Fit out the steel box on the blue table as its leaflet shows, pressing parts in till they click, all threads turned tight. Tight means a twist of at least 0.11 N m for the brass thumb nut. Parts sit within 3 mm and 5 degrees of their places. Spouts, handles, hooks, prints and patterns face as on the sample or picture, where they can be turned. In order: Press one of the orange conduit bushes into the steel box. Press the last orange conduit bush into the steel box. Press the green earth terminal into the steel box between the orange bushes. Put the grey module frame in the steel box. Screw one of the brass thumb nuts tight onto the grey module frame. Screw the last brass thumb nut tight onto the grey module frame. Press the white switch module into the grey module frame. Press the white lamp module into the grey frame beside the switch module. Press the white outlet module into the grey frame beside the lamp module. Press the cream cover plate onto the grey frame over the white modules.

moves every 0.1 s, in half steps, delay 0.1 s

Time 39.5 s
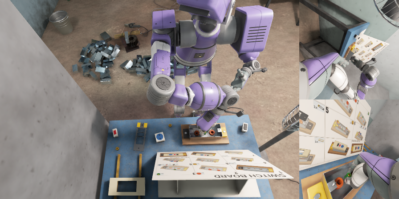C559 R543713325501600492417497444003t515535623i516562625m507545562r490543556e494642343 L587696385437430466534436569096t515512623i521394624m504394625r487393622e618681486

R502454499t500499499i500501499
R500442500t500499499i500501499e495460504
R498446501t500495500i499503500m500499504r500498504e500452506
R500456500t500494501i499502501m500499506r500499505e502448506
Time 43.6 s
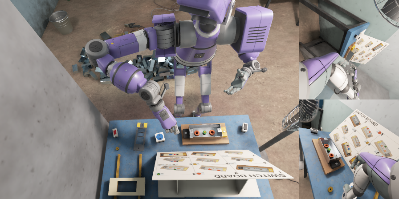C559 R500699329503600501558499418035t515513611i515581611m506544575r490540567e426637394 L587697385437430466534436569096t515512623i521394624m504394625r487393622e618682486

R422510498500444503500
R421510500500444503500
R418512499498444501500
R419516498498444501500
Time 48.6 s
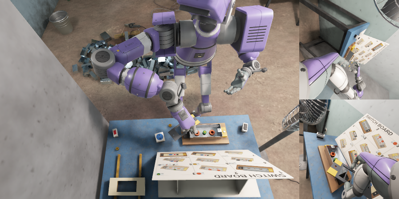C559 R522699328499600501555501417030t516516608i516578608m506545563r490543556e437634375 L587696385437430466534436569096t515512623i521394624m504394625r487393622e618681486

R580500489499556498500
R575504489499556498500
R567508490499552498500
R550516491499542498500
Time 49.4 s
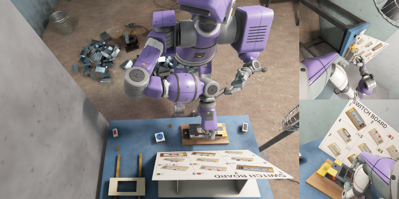C559 R545703325500600500500500400030t516516608i516578608m506545563r490543556e472635348 L587696385437430466534436569096t515512623i521394624m504394625r487393622e618681486

hold
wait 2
R498504501500500497500
R498510501499500493500
R498512501
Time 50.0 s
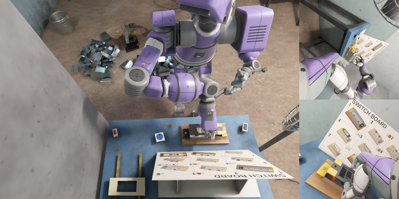C559 R545703325501600500500500400030t516516608i516578608m506545563r490543556e471635348 L587696385437430466534436569096t515512623i521394624m504394625r487393622e618681486

R500510500500500497500
R503512500
R500512500
R500512500
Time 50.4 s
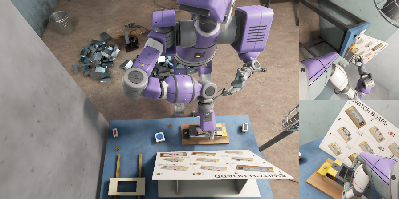C559 R545706325504600500500500400030t516516608i516578608m506545563r490543556e470637349 L587696385437430466534436569096t515512623i521394624m504394625r487393622e618681486

R500512500
R500508500
R500500500
hold
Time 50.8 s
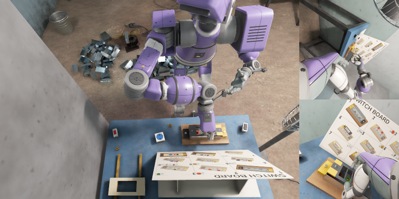C559 R545707325504600500500500400030t516516608i516578608m506545563r490543556e470639348 L587696385437430466534436569096t515512623i521394624m504394625r487393622e618681486

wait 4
Rt500509498
Rt500504499i501495499
R500498500t500499500i500500501
R500492500i500501502
R500486500t500498500i499502503
R500474500t499495505i499504506m500499502r500499502
R500462500i500502503m500499506r500499505
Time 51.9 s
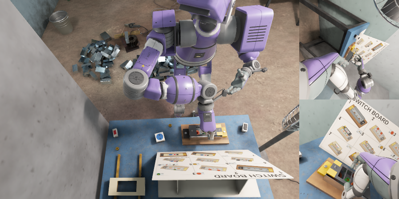C559 R545706325504600500500500400032t516515608i516579610m506545563r490543556e470638349 L587696385437430466534436569096t515512623i521394624m504394625r487393622e618681486

R500460500i500501501m500498507r500498508
R500466500t500500501i500500499m500499507r500498506
R500480500m500500506r500499505
Rm500501504
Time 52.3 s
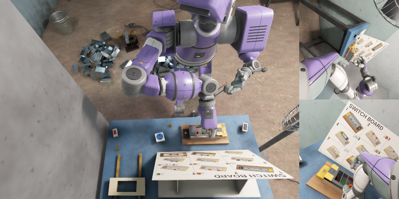C559 R545698325504600500500500400036t515511612i515581613m506543570r490541563e469634349 L587696385437430466534436569096t515512623i521394624m504394625r487393622e618681486

Rr500500502
hold
Rm500500501r500500501
Rt500498503i500503504m500500505
Rt502491508i502511510m499505523
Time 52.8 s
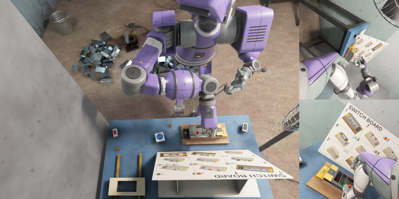C559 R545697325504600500500500400036t515512612i515582613m506543574r490540566e469633350 L587696385437430466534436569096t515512623i521394624m504394625r487393622e618681486

Rt502484511i503519511m498528544
Rt500480508i505519506m499552544
Rt499485503i506509502m499552527
Rt499493500i506505500m502538508
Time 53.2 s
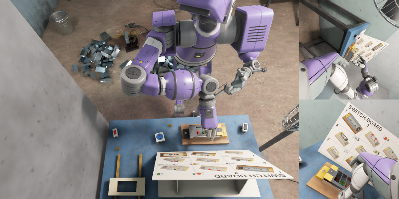C559 R545697325504600500500500400083t516493624i519603624m504579623r490540566e469633350 L587696385437430466534436569096t515512623i521394624m504394625r487393622e618681486

Rt499497499m502518500
hold
R498498501499498498500t499502501i501498501m501497500
R485494505493488498500t500508501i500493501m500489500
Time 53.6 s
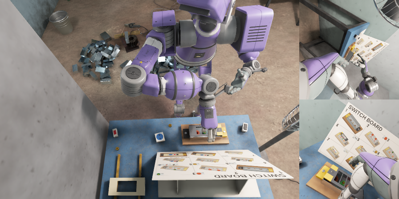C559 R545697325504600500500500400096t515488623i524604625m506606625r490540566e469633350 L587696385437430466534436569096t515512623i521394624m504394625r487393622e618681486

R469492510489476496500t500513501i500488500m500488500e445496528
R455494515485462497500t500512501i500489500m500488500e417498548
R448496519480456499500t500509500i500490499m500488500e407508561
R442500521480452501500i500489500m500488500e399510576
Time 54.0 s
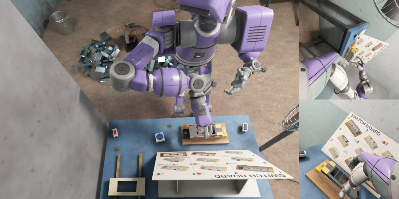C559 R538696327506599491521490403075t515501627i524592625m506591625r490540566e458633355 L587696385437430466534436569096t515512623i521394624m504394625r487393622e618681486

R440502522483450504500t500503498i500488500m500488500
R442500521487450509500t500507499i500487500m500488500
R440504520492450512500t500512500i500488500m500488500
R439506518496450514500t500512500i500488500m500489500
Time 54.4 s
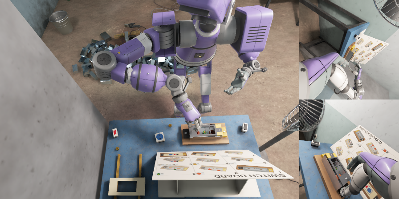C559 R526696331507598482555481419054t515508624i524577625m506576625r490540566e438635373 L587696385437430466534436569096t515512623i521394624m504394625r487393622e618681486

R439508518502450514500t500512500i500495500m500495500
R442508515507452515500t500511500i500495500m500496500
R445510513512452514500t500507500i500499500m500499500e481496543
R448514513515452511500t500502499i500496499m500496499r500500499e488514526
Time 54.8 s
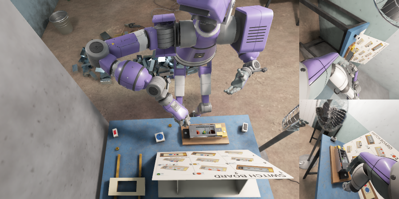C559 R512698335503599486582490444031t515522624i524568625m506568625r490540566e429634389 L587696385437430466534436569096t515512623i521394624m504394625r487393622e618681486

R448518513518452508500t499500500i500499500m500499500r500499500
R458524512517460504500r500500501
R474528509513474502500t500507499i500498500m500498499r500500499
R488518505507486502500t500501500i500500501m500501500r500501500
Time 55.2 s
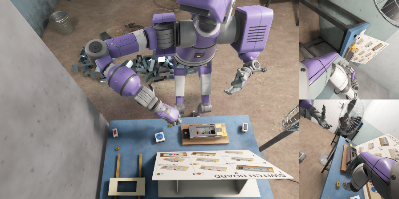C559 R503702338501600498595498470028t515523624i524567625m506566625r490540566e427637393 L587696385437430466534436569096t515512623i521394624m504394625r487393622e618681486

R496508501t500502500i500499500m500499500
Rt501506499i500497499m500498499r500500499
R500500500t500500501i500500499m500501500r500500501
Rt500500501i500502500
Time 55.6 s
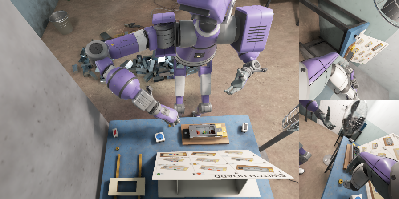C559 R501704338500600500597500474021t515529624i524564625m506564624r490540565e427637392 L587696385437430466534436569096t515512623i521394624m504394625r487393622e618681486

Rr500500501
hold
hold
R500520500
R500542500
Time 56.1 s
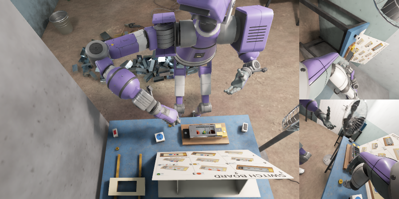C559 R502704338500600500597500474025t515527625i524567625m506566625r490540566e427637392 L587696385437430466534436569096t515512623i521394624m504394625r487393622e618681486

R500554500
R500552500
R500540500
R500526500
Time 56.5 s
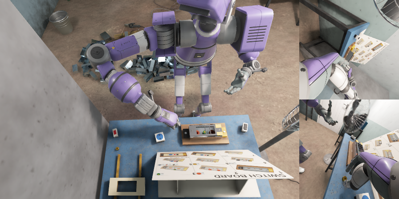C559 R502714338500600500597500474025t515527625i524567625m506566625r490540566e428640390 L587696385437430466534436569096t515512623i521394624m504394625r487393622e618681486

R500512500
hold
R500500500
hold
Rt500505499i500498500m500498500
Rt500507499i500496500m500496500
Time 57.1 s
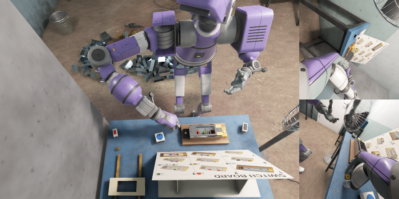C559 R502718338500600500597500474025t515527625i524567625m506566625r490540566e428641389 L587696385437430466534436569096t515512623i521394624m504394625r487393622e618681486

Ri500496500
Rt500504500i500495500m500496500
Rt500503500i500495500m500496500
Ri500495500m500496500
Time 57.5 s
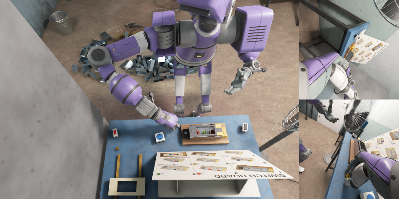C559 R502718338500600500597500474013t515534624i524562625m506562625r490540566e428641389 L587696385437430466534436569096t515512623i521394624m504394625r487393622e618681486

Rt500499500i500495500m500496500
Rt500501500i500499500m500499500
Rt501508498i499498499m500498499r500500498
Rt501514496i499496498m500497498r500500497
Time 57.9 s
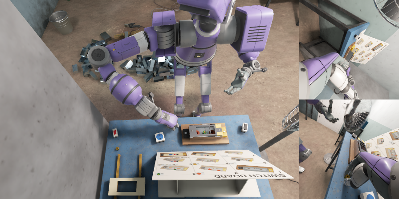C559 R502718338500600500597500474012t515532624i524558626m506559625r490540566e428641389 L587696385437430466534436569096t515512623i521394624m504394625r487393622e618681486

Rt501515495i499494498m500495498
Ri499492497m500494497r500500497
Rr500500497
Rm499493497
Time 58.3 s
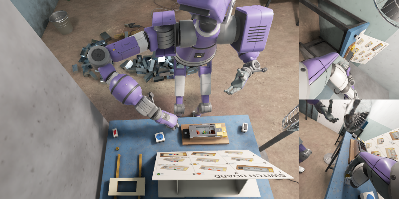C559 R502718338500600500597500474009t515536624i524559625m507559625r490541563e428641389 L587696385437430466534436569096t515512623i521394624m504394625r487393622e618681486

R500496500i498493498r500500497
R502478499501496502500
R509454495501492502500
R524436488500480500500t502513496m500494498r500501497
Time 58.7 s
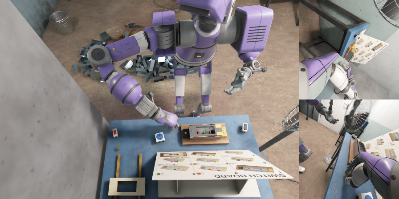C559 R502714338500600500597500476008t515536624i524559625m506559625r490541559e428641389 L587696385437430466534436569096t515512623i521394624m504394625r487393622e618681486

R538430480500468500500
R547440472500458500500
R553458470500454500500r500501499
R555472472502452499500
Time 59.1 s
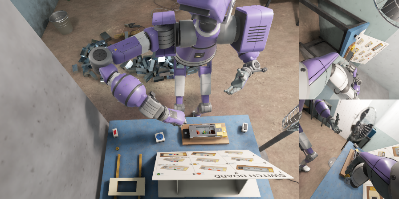C559 R510701333500600500600500501008t515536624i524559626m506559625r490542557e433637381 L587696385437430466534436569096t515512623i521394624m504394625r487393622e618681486

R555482472500450500500
R555490472500452500500e568498426
R552496471500456500500e569498436
R540502479500466500500
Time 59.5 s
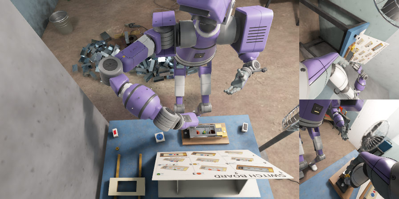C559 R522698327500600500593500536008t516536624i524559626m506559625r490542556e446636365 L587697385437430466534436569096t515512623i521394624m504394625r487393622e618682486

R528506484499476498500
R512510495500488500500
hold
hold
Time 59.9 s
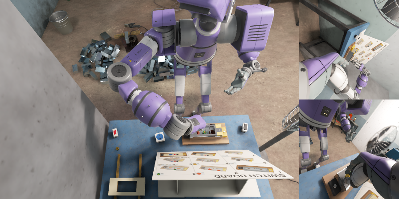C559 R527699325500600500587500550008t516536624i524559626m506559625r490542556e455637357 L587696385437430466534436569096t515512623i521394624m504394625r487393622e618681485

Rt500512496r500501499
hold
hold
R499502498
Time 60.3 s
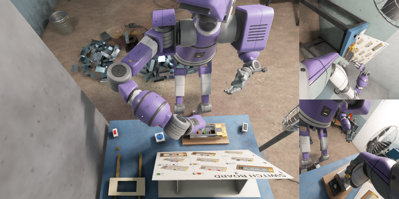C559 R527699325500600500587500550008t515536624i524559626m506559625r490543555e455637357 L587696385437430466534436569096t515512623i521394624m504394625r487393622e618681485

R499506498
R499510498
R499512498
R499512498
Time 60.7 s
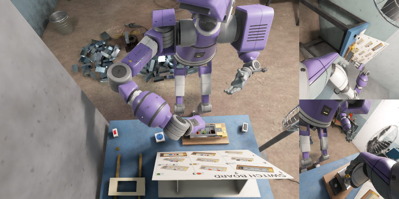C559 R527700324500600500587500550008t515536624i524559626m506559625r490543555e455638357 L587696385437430466534436569096t515512623i521394624m504394625r487393622e618681485

R500510500
R500508500
R500506500
R500500500
hold
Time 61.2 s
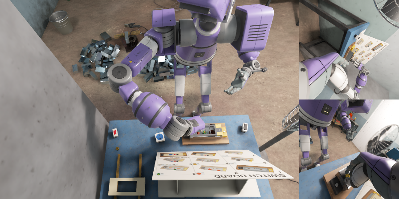C559 R527702324500600500587500550008t515536624i524559626m506559625r490543555e455639357 L587696385437430466534436569096t515512623i521394624m504394625r487393622e618681485

hold
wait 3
R508504503t501509498i499494498m500495498
R515506508t500503499i500498499m500498499
R514504517t500501499i500501500m500501500
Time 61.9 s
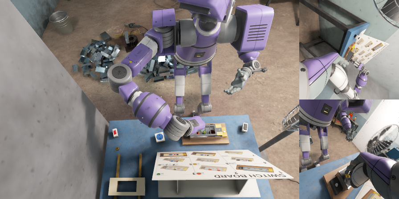C559 R527701325500600500587500550009t514535624i524558625m506558625r490543555e455639357 L587696385437430466534436569096t515512623i521394624m504394625r487393622e618681485

R514504525t500502499i500504501m500504501
R515504527t501504499i500505501m500505501
R519504526t502506498i500504500m500504500
R526502518t501506498i500507500m500506500r500499502
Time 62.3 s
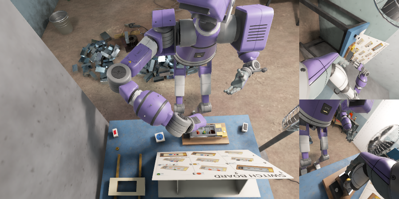C559 R529702328499600499587501550022t514523626i523560626m506560625r490543555e454638358 L587696385437430466534436569096t515512623i521394624m504394625r487393622e618681485

R527502503t499503498i500507500m500507500r500499505
R521500487t498499499r500499506
R513500475t496497500r500499505
R505500472t495496500r500499505
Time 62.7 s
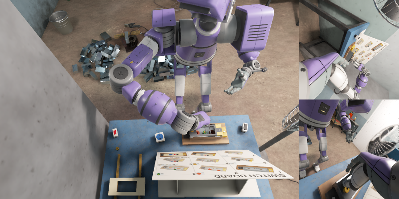C559 R534702330500600500587500550024t519529623i523568626m506568625r490542560e456639356 L587696385437430466534436569096t515512623i521394624m504394625r487393622e618681485

R496500471t494493501r500499504e512498492
R485502476t494490502r500499503e502498499
R476500484t497489502r500499502e494496505
R476500500t499492502e487500509
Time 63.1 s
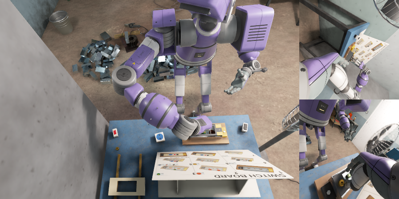C559 R534702325500600500587500550025t513528623i523568626m506569625r490541565e459639354 L587696385437430466534436569096t515512623i521394624m504394625r487393622e618681486

R484498512t501497501e485496510
R490504522t503502500
R495498522t503504500
R504500523t503505499
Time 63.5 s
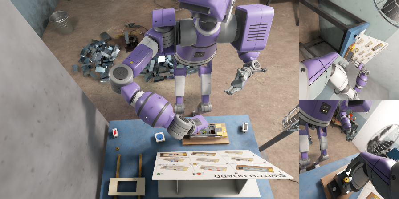C559 R530702326500600500587500550033t512521625i523568626m506569625r490540566e455638357 L587696385437430466534436569096t515512623i521394624m504394625r487393622e618681485

R513500521t504506499
R520500514t503508499
R524500503t501509499
R522498489t499509499
